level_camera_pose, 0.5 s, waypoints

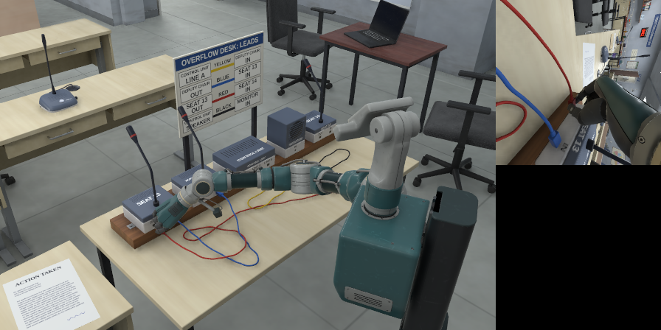R -284 1056 1249, -52 74 43, -52 12 -85, 0, tips 27 42 121, 19 64 128, 6 45 63, -10 43 56, -22 42 51. Base. Camera 1128, 0 55 84, 100 0 0
R429764562448574543448512415000t500500500i500500500m500500500r500500500l500500500 B500500500

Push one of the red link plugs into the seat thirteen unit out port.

R431764560448574543448512416000t496520490i501473489
